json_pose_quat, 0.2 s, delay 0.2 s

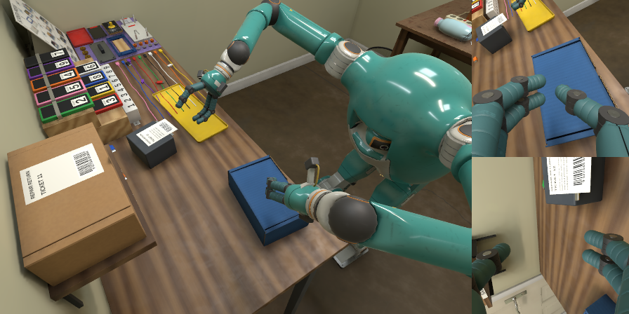R 659 -267 163, 83 24 -51, -49 -11 -86, 82, tips 0 -54 146, 12 45 146, -12 44 145. L 578 111 188, 0 -80 -60, -91 25 -33, 10, tips 0 14 145, 12 -13 146, -12 -13 147. Base. Camera 839 425 739, -29 -60 -75, -89 45 -2
{"right": {"position": [0.659, -0.267, 0.163], "rotation": [0.401, -0.685, 0.533, -0.294], "gripper": 0.082, "thumb": [0.000, -0.054, 0.146], "index": [0.012, 0.045, 0.146], "middle": [-0.012, 0.044, 0.145]}, "left": {"position": [0.578, 0.111, 0.188], "rotation": [0.241, 0.483, -0.753, 0.376], "gripper": 0.010, "thumb": [0.000, 0.014, 0.145], "index": [0.012, -0.013, 0.146], "middle": [-0.012, -0.013, 0.147]}, "base": [0.000, 0.000, 0.000]}

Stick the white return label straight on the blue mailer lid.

{"right": {"position": [0.678, -0.335, 0.147], "rotation": [0.429, -0.680, 0.507, -0.310], "gripper": 0.052, "thumb": [0.000, -0.040, 0.139], "index": [0.012, 0.026, 0.131], "middle": [-0.012, 0.025, 0.131]}, "left": {"thumb": [0.000, 0.014, 0.146], "index": [0.012, -0.013, 0.147], "middle": [-0.012, -0.012, 0.147]}}
